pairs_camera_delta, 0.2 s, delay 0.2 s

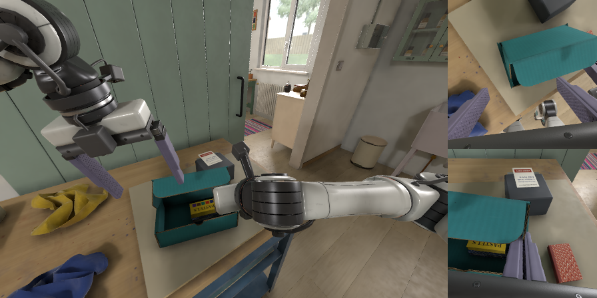R 14 119 460, -21 20 96, 96 -13 24, 2. L -157 72 333, 14 74 66, 98 -22 3, 120. Base. Camera 452, 0 -86 -51

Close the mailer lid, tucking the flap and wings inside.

R: position x=+0 y=+1 z=+1 rotation rx=-0.2 ry=+0.1 rz=+0.0 grip=-1 | L: position x=+7 y=-7 z=+70 rotation rx=-5.7 ry=+7.2 rz=-7.4
